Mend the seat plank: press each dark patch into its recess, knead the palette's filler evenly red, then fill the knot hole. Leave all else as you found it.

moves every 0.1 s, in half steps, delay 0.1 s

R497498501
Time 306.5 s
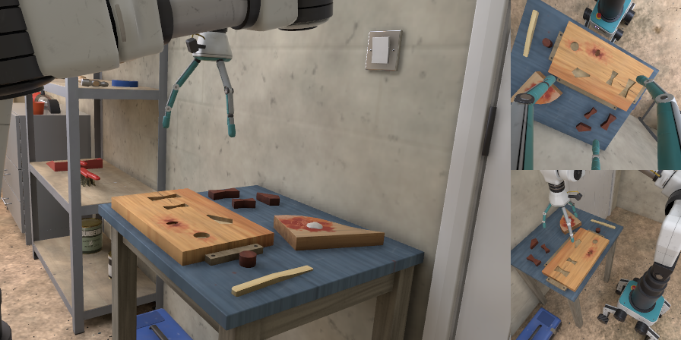C513 R476534497500600500444500583175t500404700i583548700m417548700e512473413

R501508507t500506500i495497500m505497500
R508522517500498500500t500512500i490494500m510494500
R519546535500494500500t500512500i490494500m510494500
R530568554500490500500t500511500i491495500m509495500
R539588569500486500500t500511500i490495500m510495500
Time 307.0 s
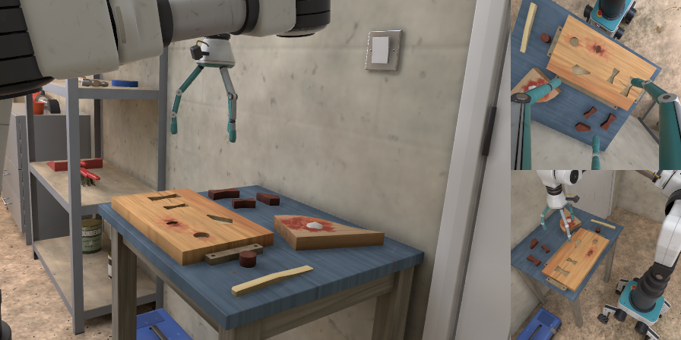C513 R479539501499600500442500581155t500417700i573542700m427542700e511475415

R543600578501484498500t500511500i490495500m510495500
R546606581501484498500t500511500i491495500m509495500e466560555
R547608584501482498500t500511500i491494500m509494500
R547606579501484498500t500511500i491494500m509494500
R541604572502486496500t500511500i490494500m510494500
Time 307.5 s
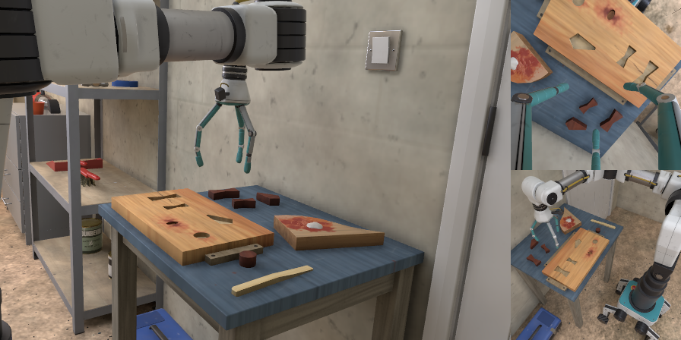C513 R488561518499600499433500574120t500435700i558533700m442533700e505488426

R531590552504492497500t500511500i490494500m510494500
R514572531t500511500i490494500m510494500
R506546511t500511500i490494500m510494500
R501524503t500512500i490494500m510494500
Rt500512500i490494500m510494500
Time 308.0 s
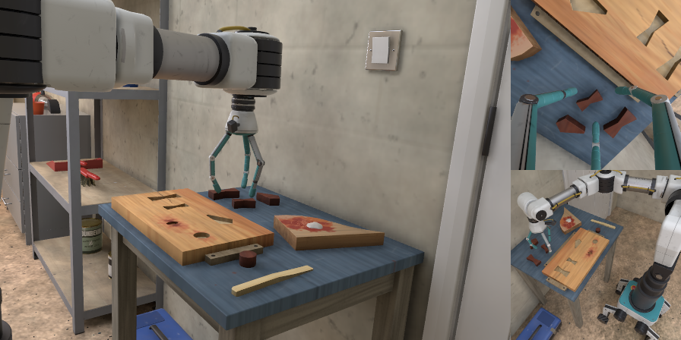C513 R494577527500600500429500571084t500453700i542524700m458524700e497499434

Rt500512500i489494500m511494500
Rt500512500i489494500m511494500
Rt500506500i491495500m509495500
Rt500505500
Rt500505499i495497499m505497499
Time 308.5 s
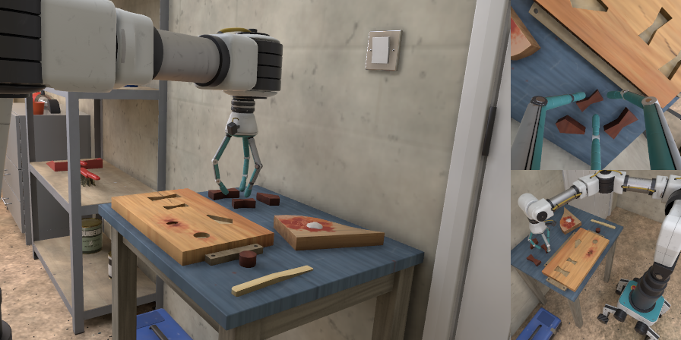C513 R494578527500600500429500571049t500469700i527515700m473515700e497500434

R496496498t500510498i490494497m510494497
Rt500499500i499500500m501500500
Rt500497501i503502501m497502501
R496496498t500495501
hold
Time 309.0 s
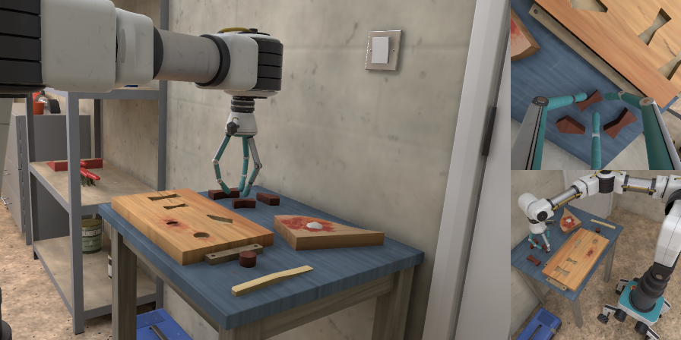C513 R494578527500600500429500571043t500472700i524514699m476514699e498500434

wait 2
R497496501
Re499500506
Re505504504
R498496499e511510505
Re514516502
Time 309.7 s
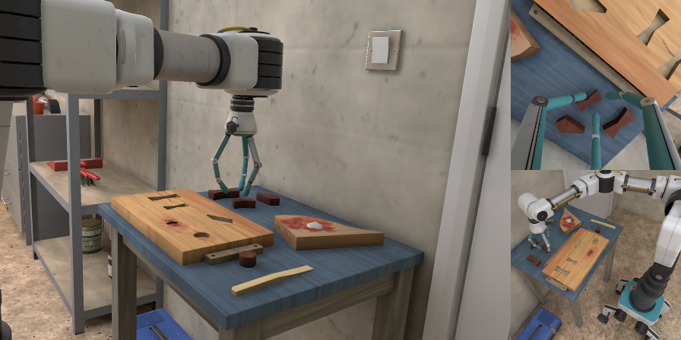C513 R493577527500600500429500571045t500471700i525514700m475514700e498500434

Re518520504
Re520524505
Re522528506
Re522528506
Re521528507
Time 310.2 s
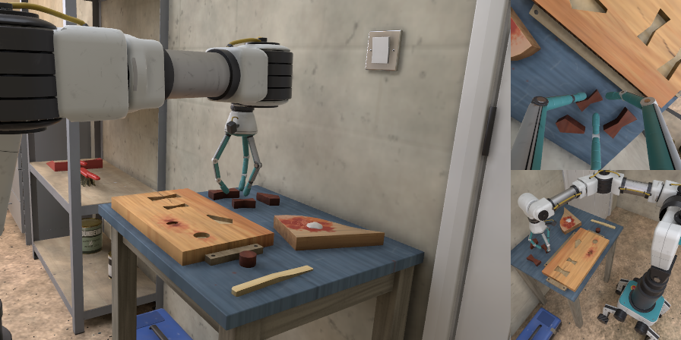C513 R494577527500600500429500571045t500471700i525514700m475514700e502504434

Re521528507
Re520530509
Re520530509
Re520530509
R496498498e519530511
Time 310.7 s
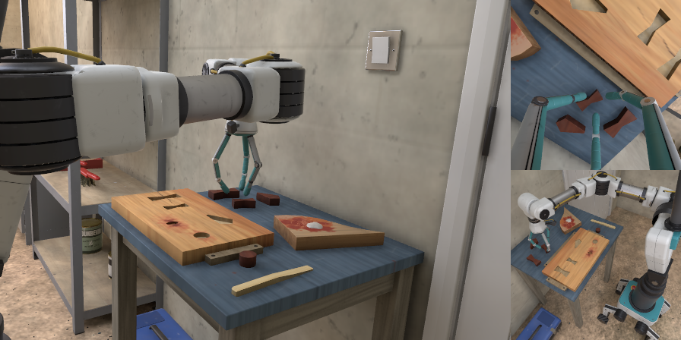C513 R494577527500600500429500571045t500471700i525514700m475514700e508509435

R496500498e519530511
Re515526509
R497500501e511520510
R497500501e507516510
Re501510507
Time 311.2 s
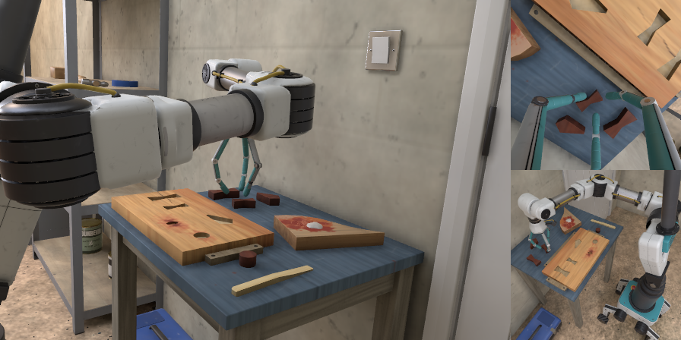C513 R494577527500600500429500571045t500471700i525514700m475514700e512514436

hold
hold
hold
hold
hold
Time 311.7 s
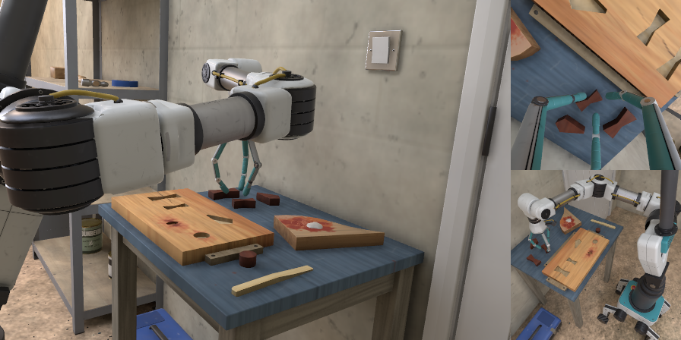C513 R493577527500600500429500571045t500471700i525514700m475514700e513515437

R499516497500496500500t500503500i497498500m503498500
R500532496498494499500t500505500i495497500m505497500
R500542496t500505500
R496538498t500505500i495497500m505497500
R496524498t500505500i495497500m505497500
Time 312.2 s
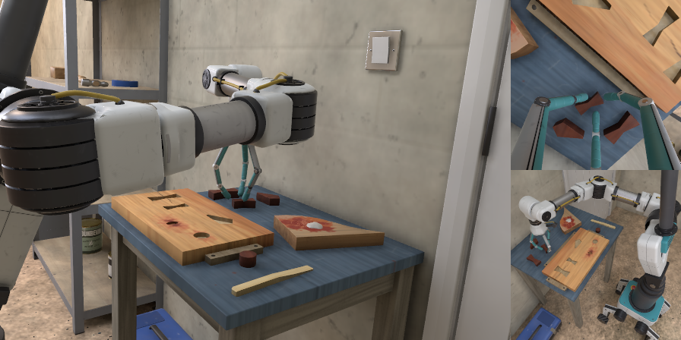C513 R494582526500600499428500569035t500476700i521512700m479512700e513518437

Rt500505500
Rt500505500i495497500m505497500
Rt500505500i495497500m505497500
R497498501t500505500
Rt500501499i498499499m502499499
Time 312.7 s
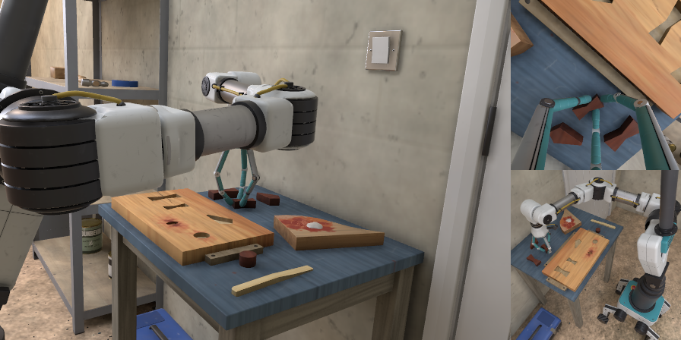C513 R494585526500600499427501569020t500483700i514508700m486508700e513520436

Rt500507497i490495496m510494496
Rt500513495i483490493m517490493
Rt500517494i479488491m521488491
Rm521488491
Rt500515495
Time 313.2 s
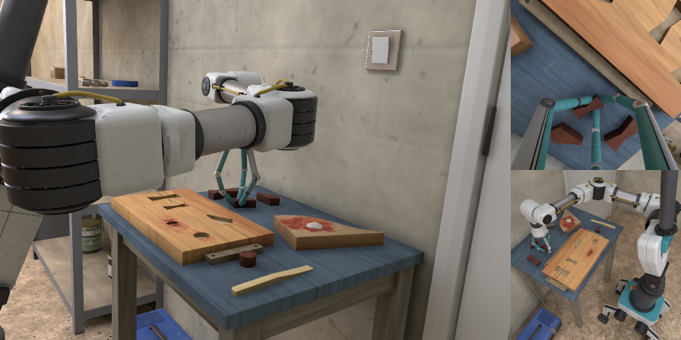C513 R494585526500600499427501569016t500485699i512507699m487508699e513520437

R498494499m521487491
R498476499
R495454497
R474432484500496500500e501464494
R450422466500490500500e508458484
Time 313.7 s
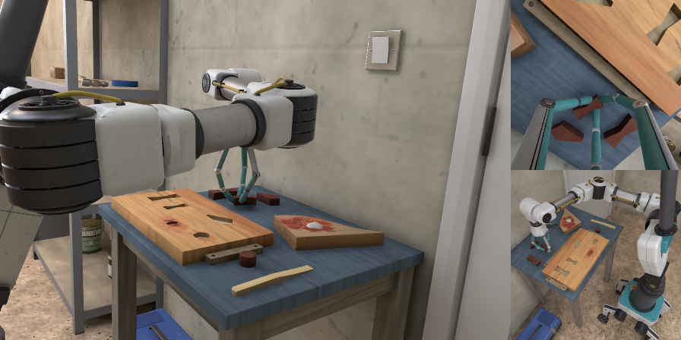C513 R494582526500600499427500569016t500486698i512507699m487508699e513518436

R418440440500480500500e519468474
R394466420500472500500e522484471
R378490408500466500500e523496473
R375496404499464502500e515498483
R378500408497466501500
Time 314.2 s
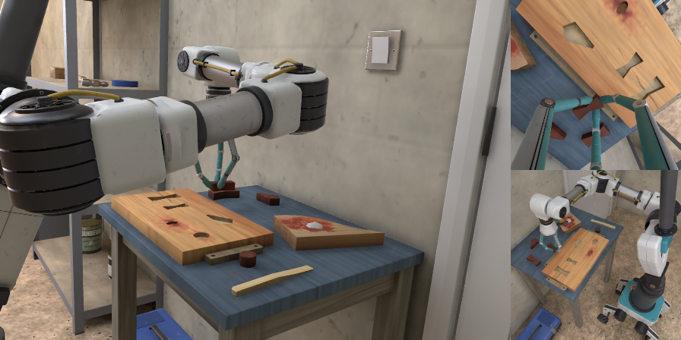C513 R477571513501600501418500557016t500486698i512507699m487508699e517511431

R389504417497472501500
R414518438497480501500
R447530462
R475526482499494502500
hold
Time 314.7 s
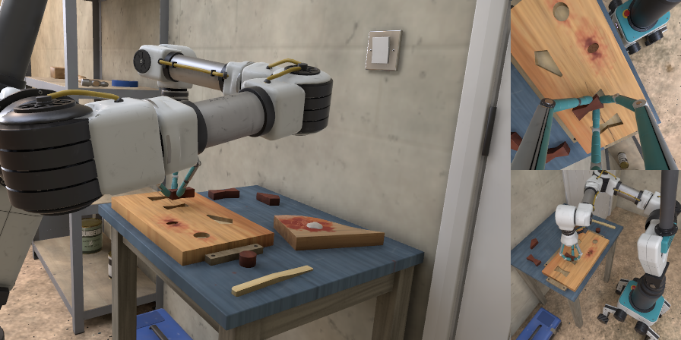C513 R456574497501600500409501541016t500486698i512507699m487508699e518512430

hold
R497500501m520486490
hold
hold
hold
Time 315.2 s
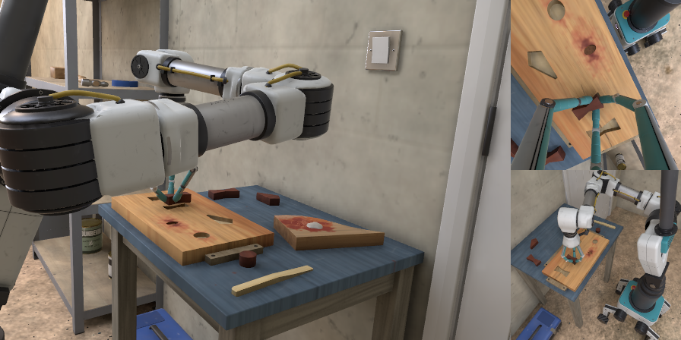C513 R455576496500600500408500539016t500486698i512507699m487507699e518514430

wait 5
R496502503500502500500
R495506502
R493510501498504499500
R495510502
R495510502
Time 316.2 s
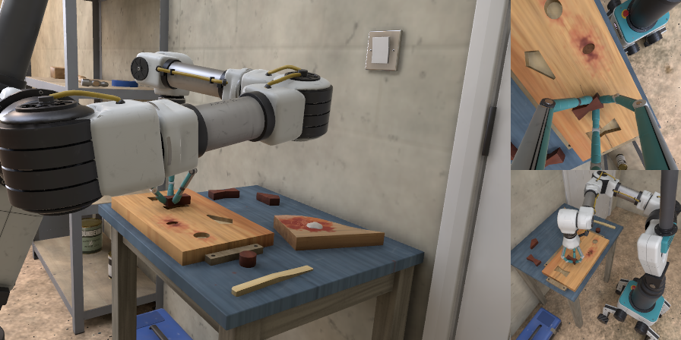C513 R455577496500600500409500541016t500485698i512507699m487507699e518514431

R497512501
R497510501
R498506499
hold
hold
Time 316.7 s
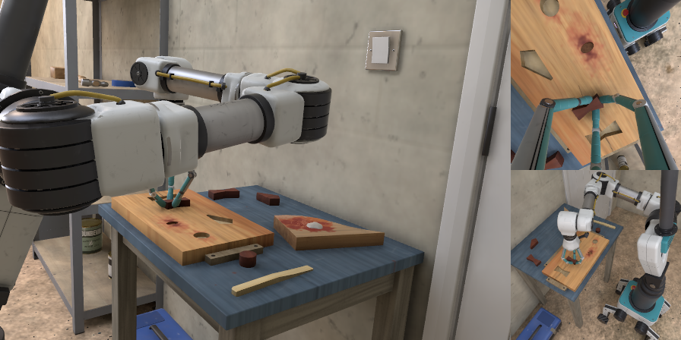C513 R455579496500600499409500541016t500485698i512507699m487507699e518515431

hold
Rt500509497i488493495m512491495
R497500501t500501499i498499499m502499499
Rt500499500i501500500m499500500
Rt500499500i501501500m499501500
Rt500498500i502501500m499501500
Rt500498500i502501500m498501500
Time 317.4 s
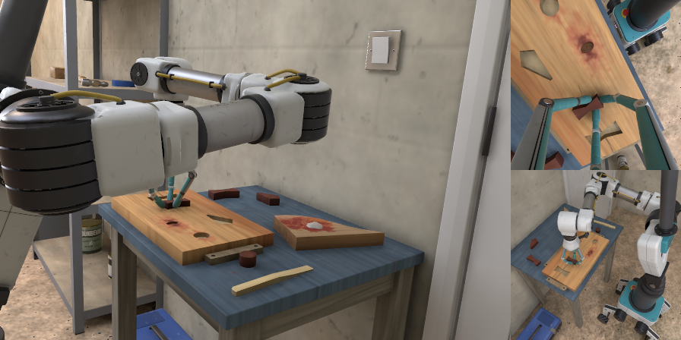C513 R455580496500600499409500541020t500483699i514508699m485509699e518516431

Rt500493500i506504500m494503500
Rt500494501i506503500
hold
hold
hold
R497500501
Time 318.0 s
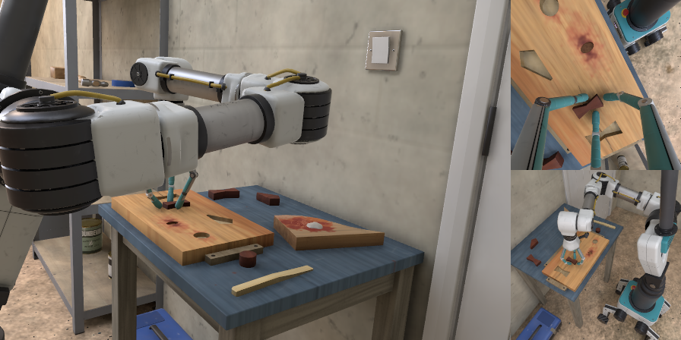C513 R455580497500600499409500541035t500476700i520512699m479512699e518516431

hold
R497498501
R498488499
R498472499
R495462506
R491466524
R487484533
